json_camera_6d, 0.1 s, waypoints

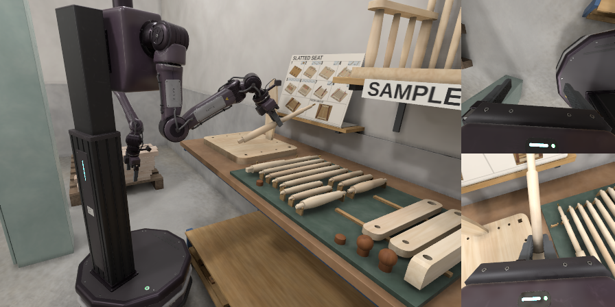R 203 -131 1100, 57 71 42, 27 32 -91, 19. L -553 112 1444, -22 87 43, 57 47 -67, 110. Base. Camera 1162, 3 -95 -32
{"right": {"position": [0.203, -0.131, 1.100], "rotation": [0.774, -0.634, 0.011, 0.274, 0.318, -0.908], "gripper": 0.019}, "left": {"position": [-0.553, 0.112, 1.444], "rotation": [0.792, -0.102, 0.602, 0.570, 0.474, -0.671], "gripper": 0.110}, "base": [0.000, 0.000, 0.000]}

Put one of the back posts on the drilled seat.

{"right": {"position": [0.191, -0.168, 1.126], "rotation": [0.670, -0.740, -0.053, 0.291, 0.328, -0.899], "gripper": 0.000}, "left": {"position": [-0.553, 0.112, 1.444], "rotation": [0.789, -0.106, 0.605, 0.575, 0.472, -0.668], "gripper": 0.110}, "base": [0.000, -0.001, 0.000]}
